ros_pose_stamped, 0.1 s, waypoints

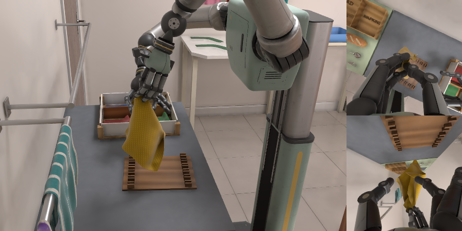R 467 -32 214, 12 81 -58, -99 14 -1, 46, tips 0 -32 145, 23 103 129, 0 31 146, -23 103 129. L 472 156 353, 40 16 -90, 35 -94 -1, 0, tips 0 6 143, 23 3 145, 0 -11 149, -23 2 145. Base. Camera 552 1204 800, -15 -89 -44, -99 15 3
right_pose: {position: {x: 0.4669, y: -0.0319, z: 0.2138}, orientation: {x: -0.585, y: 0.669, z: 0.297, w: 0.350}}
right_gripper: {position: 0.0456}
right_thumb: {thumb_x: 0.0000, thumb_y: -0.0323, thumb_z: 0.1448}
right_index: {index_x: 0.0230, index_y: 0.1028, index_z: 0.1290}
right_middle: {middle_x: 0.0000, middle_y: 0.0310, middle_z: 0.1464}
right_ring: {ring_x: -0.0230, ring_y: 0.1026, ring_z: 0.1290}
left_pose: {position: {x: 0.4718, y: 0.1561, z: 0.3531}, orientation: {x: -0.959, y: -0.172, z: -0.219, w: 0.045}}
left_gripper: {position: 0.0000}
left_thumb: {thumb_x: 0.0000, thumb_y: 0.0060, thumb_z: 0.1434}
left_index: {index_x: 0.0230, index_y: 0.0029, index_z: 0.1448}
left_middle: {middle_x: 0.0000, middle_y: -0.0107, middle_z: 0.1485}
left_ring: {ring_x: -0.0230, ring_y: 0.0024, ring_z: 0.1446}
base: {forward: 0.0000, left: 0.0000, turn_left: 0.000}

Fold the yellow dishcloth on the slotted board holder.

right_pose: {position: {x: 0.4673, y: -0.0288, z: 0.2139}, orientation: {x: -0.581, y: 0.670, z: 0.297, w: 0.356}}
right_thumb: {thumb_x: 0.0000, thumb_y: -0.0327, thumb_z: 0.1448}
right_index: {index_x: 0.0230, index_y: 0.1029, index_z: 0.1293}
right_middle: {middle_x: 0.0000, middle_y: 0.0312, middle_z: 0.1463}
right_ring: {ring_x: -0.0230, ring_y: 0.1025, ring_z: 0.1290}
left_pose: {position: {x: 0.4703, y: 0.1545, z: 0.3526}, orientation: {x: -0.963, y: -0.154, z: -0.219, w: 0.041}}
left_thumb: {thumb_x: 0.0000, thumb_y: 0.0009, thumb_z: 0.1413}
left_index: {index_x: 0.0230, index_y: 0.0032, index_z: 0.1446}
left_middle: {middle_x: 0.0000, middle_y: -0.0006, middle_z: 0.1451}
left_ring: {ring_x: -0.0230, ring_y: 0.0025, ring_z: 0.1445}
